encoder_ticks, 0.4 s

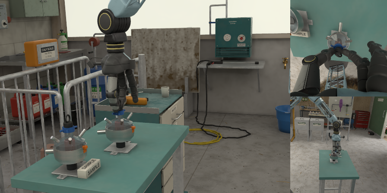R joints 3 42 -27 99 25 45 66, 697 -265 1001, 0 0 -100, -32 -95 0, 21, tips 0 -24 176, 30 95 176, 0 20 178, -30 95 176. Torso joints 588. Camera 648 967 1302, -3 -97 -22, -100 4 -4
2087,2525,1743,3172,2338,2563,2802,21,0,-24,176,30,95,176,0,20,178,-30,95,176,588

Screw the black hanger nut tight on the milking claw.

2002,2559,1619,3176,2451,2596,3242,6,0,-12,172,30,95,176,0,3,171,-30,95,176,588
